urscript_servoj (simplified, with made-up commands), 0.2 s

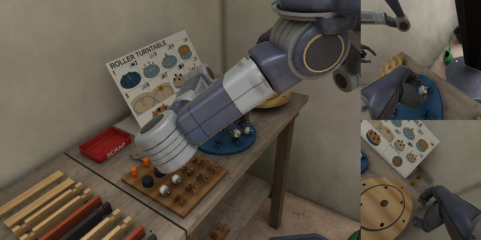R joints 66 27 -37 108 38 -95 -24, 442 -351 952, 0 0 -100, 98 22 0, 40, tips 15 20 124, 24 74 125, 6 74 125, -10 40 66, -21 39 60. L joints 49 59 -103 103 88 -64 -59, 324 51 865, 0 1 -100, 34 94 1, 10, tips 15 -28 125, 16 -63 126, 6 -44 68, -10 -41 60, -21 -40 55. Torso joints 614. Base. Camera -106 714 1413, 61 -59 -53, -74 -67 -9
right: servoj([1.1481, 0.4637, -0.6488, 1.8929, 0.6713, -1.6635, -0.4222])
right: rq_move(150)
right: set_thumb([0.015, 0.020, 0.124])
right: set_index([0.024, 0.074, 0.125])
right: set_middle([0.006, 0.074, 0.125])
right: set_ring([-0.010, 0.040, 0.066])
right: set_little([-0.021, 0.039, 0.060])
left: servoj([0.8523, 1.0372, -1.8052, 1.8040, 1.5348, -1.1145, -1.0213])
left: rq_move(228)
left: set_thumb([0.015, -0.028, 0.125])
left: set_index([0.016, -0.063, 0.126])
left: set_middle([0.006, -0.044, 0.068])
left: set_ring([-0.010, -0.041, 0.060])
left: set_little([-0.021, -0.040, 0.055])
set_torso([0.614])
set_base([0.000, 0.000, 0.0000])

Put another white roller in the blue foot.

right: rq_move(149)
right: set_thumb([0.015, 0.019, 0.124])
right: set_ring([-0.010, 0.041, 0.066])
left: servoj([0.8451, 1.0169, -1.8167, 1.7874, 1.5186, -1.0989, -1.0295])
left: rq_move(255)
left: set_thumb([0.016, -0.034, 0.124])
left: set_index([0.016, -0.058, 0.125])
left: set_middle([0.006, -0.043, 0.068])
left: set_little([-0.020, -0.040, 0.055])
set_base([0.000, 0.000, -0.0001])
